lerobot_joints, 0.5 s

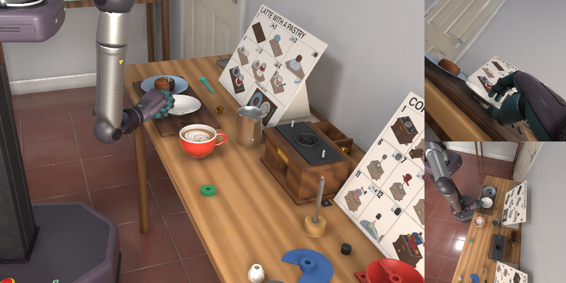R joints 38 94 -6 89 -84 -97 -3, 449 -53 818, 56 58 -59, 41 42 81, 15, tips 14 32 124, 25 62 125, 6 62 125, -10 41 62, -21 39 56. Torso joints 808. Base. Camera 463 -1392 1488, 8 86 -50, 100 -8 3
{"j1.pos": 38.3, "j2.pos": 94.4, "j3.pos": -5.8, "j4.pos": 89.1, "j5.pos": -84.1, "j6.pos": -97.0, "j7.pos": -3.1, "grip.pos": 16, "thumb_x.pos": 13.7, "thumb_y.pos": 31.7, "thumb_z.pos": 123.7, "index_x.pos": 25.3, "index_y.pos": 62.4, "index_z.pos": 125.2, "middle_x.pos": 6.2, "middle_y.pos": 61.7, "middle_z.pos": 124.8, "ring_x.pos": -9.8, "ring_y.pos": 40.7, "ring_z.pos": 61.6, "little_x.pos": -21.3, "little_y.pos": 38.9, "little_z.pos": 56.3, "t1.pos": 807.7, "forward.pos": 0.0, "left.pos": 0.0, "turn_left.pos": 0.0}

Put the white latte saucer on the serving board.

{"j1.pos": 39.9, "j2.pos": 93.3, "j3.pos": -7.7, "j4.pos": 90.4, "j5.pos": -85.8, "j6.pos": -98.8, "j7.pos": -3.3, "grip.pos": 23, "thumb_x.pos": 17.1, "thumb_y.pos": 25.3, "thumb_z.pos": 125.6, "index_x.pos": 24.3, "index_y.pos": 62.1, "index_z.pos": 125.5, "middle_x.pos": 6.2, "middle_y.pos": 61.8, "middle_z.pos": 124.8, "ring_x.pos": -9.8, "ring_y.pos": 40.4, "ring_z.pos": 65.5, "little_x.pos": -21.1, "little_y.pos": 38.8, "little_z.pos": 59.6, "t1.pos": 807.6, "forward.pos": 0.0, "left.pos": 0.0, "turn_left.pos": 0.0}
